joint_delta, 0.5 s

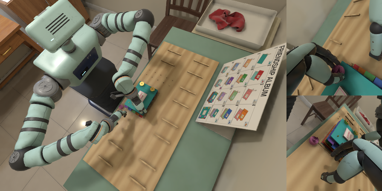R joints 91 82 -65 118 135 -66 -18, 482 -161 854, 0 0 -100, 7 100 0, 42, tips 13 12 104, 18 67 106, 3 67 106. L joints 128 38 -95 103 92 -75 105, 552 -60 869, 0 1 -100, -96 29 0, 20, tips 12 -22 104, 18 -52 105, 3 -56 105. Torso joints 102. Base. Camera 739 -164 1551, -29 24 -93, 84 53 -13

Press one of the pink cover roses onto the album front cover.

R493506501496505498488501t500500500 L487494495499481506507485t503481494i499511496m500506498 B500500500
